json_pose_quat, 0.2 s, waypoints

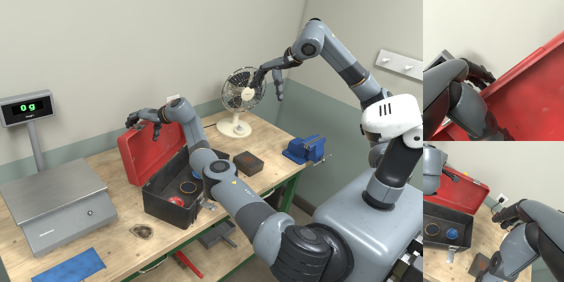R 541 -198 525, 0 0 -100, 100 0 0, 96, tips 17 -13 122, 29 106 124, 6 107 125, -18 107 121. L 860 89 294, 31 14 -94, -86 -37 -34, 88, tips 17 5 124, 28 -99 125, 6 -99 125, -17 -99 121. Camera -61 657 967, 59 -60 -55, -66 -74 10
{"right": {"position": [0.541, -0.198, 0.525], "rotation": [0.001, -0.707, -0.707, 0.000], "gripper": 0.096, "thumb": [0.017, -0.013, 0.122], "index": [0.029, 0.106, 0.124], "middle": [0.006, 0.107, 0.125], "ring": [-0.018, 0.107, 0.121]}, "left": {"position": [0.860, 0.089, 0.294], "rotation": [0.145, -0.823, 0.541, -0.094], "gripper": 0.088, "thumb": [0.017, 0.005, 0.124], "index": [0.028, -0.099, 0.125], "middle": [0.006, -0.099, 0.125], "ring": [-0.017, -0.099, 0.121]}}

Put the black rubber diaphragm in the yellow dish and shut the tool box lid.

{"right": {"position": [0.540, -0.196, 0.526], "rotation": [0.000, -0.707, -0.707, 0.000]}, "left": {"position": [0.832, 0.073, 0.304], "rotation": [0.144, -0.821, 0.545, -0.093], "gripper": 0.087, "ring": [-0.018, -0.099, 0.121]}}
